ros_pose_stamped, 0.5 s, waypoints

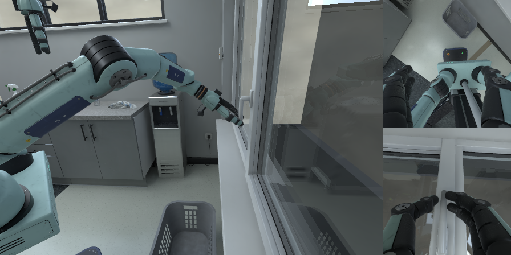R 863 -354 1079, 55 -57 -61, 72 70 0, 16, tips 0 -31 178, 15 5 173, -15 10 176. L 298 152 1392, 0 0 -100, 0 -100 0, 152, tips 0 92 177, 15 -91 178, -15 -91 178. Camera 250 -813 1338, 58 73 -36, 77 -63 -4
right_pose: {position: {x: 0.8625, y: -0.3542, z: 1.0789}, orientation: {x: 0.350, y: 0.826, z: -0.173, w: 0.407}}
right_gripper: {position: 0.0159}
right_thumb: {thumb_x: 0.0000, thumb_y: -0.0309, thumb_z: 0.1775}
right_index: {index_x: 0.0152, index_y: 0.0045, index_z: 0.1727}
right_middle: {middle_x: -0.0152, middle_y: 0.0105, middle_z: 0.1760}
left_pose: {position: {x: 0.2978, y: 0.1522, z: 1.3923}, orientation: {x: 1.000, y: -0.002, z: 0.000, w: 0.000}}
left_gripper: {position: 0.1523}
left_thumb: {thumb_x: 0.0000, thumb_y: 0.0920, thumb_z: 0.1766}
left_index: {index_x: 0.0152, index_y: -0.0906, index_z: 0.1780}
left_middle: {middle_x: -0.0152, middle_y: -0.0906, middle_z: 0.1780}

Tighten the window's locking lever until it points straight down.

right_pose: {position: {x: 0.8106, y: -0.3035, z: 1.1026}, orientation: {x: 0.349, y: 0.826, z: -0.173, w: 0.406}}
right_gripper: {position: 0.0653}
right_thumb: {thumb_x: 0.0000, thumb_y: -0.0494, thumb_z: 0.1767}
right_index: {index_x: 0.0152, index_y: 0.0416, index_z: 0.1782}
right_middle: {middle_x: -0.0152, middle_y: 0.0420, middle_z: 0.1781}
left_pose: {position: {x: 0.2975, y: 0.1519, z: 1.3922}, orientation: {x: 1.000, y: -0.002, z: 0.000, w: 0.000}}
